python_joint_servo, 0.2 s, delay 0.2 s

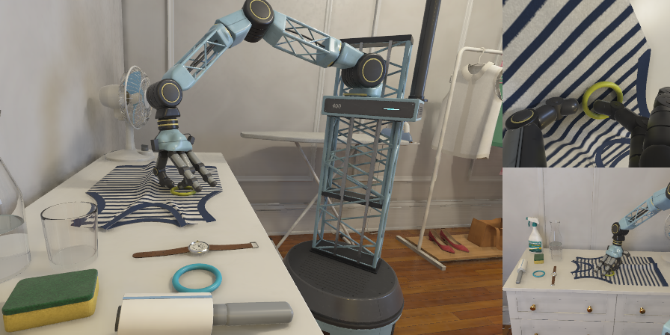R joints 44 69 29 72 -25 50 -104, 781 -333 813, 0 18 -98, 0 98 18, 22, tips 0 -24 158, 30 123 158, 0 21 160, -30 122 160. Torso joints 587. Camera 1367 308 1084, -82 -52 -23, -55 83 6
arm.servo_j([0.773, 1.211, 0.513, 1.257, -0.431, 0.872, -1.822])
arm.gripper.move(0.022)
arm.move_thumb(0.000, -0.024, 0.158)
arm.move_index(0.030, 0.123, 0.158)
arm.move_middle(0.000, 0.021, 0.160)
arm.move_ring(-0.030, 0.122, 0.160)
torso.move(0.587)

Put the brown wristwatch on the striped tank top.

arm.servo_j([0.774, 1.207, 0.514, 1.258, -0.430, 0.874, -1.822])
arm.move_thumb(0.000, -0.023, 0.158)
arm.move_index(0.030, 0.125, 0.157)
arm.move_ring(-0.030, 0.125, 0.157)
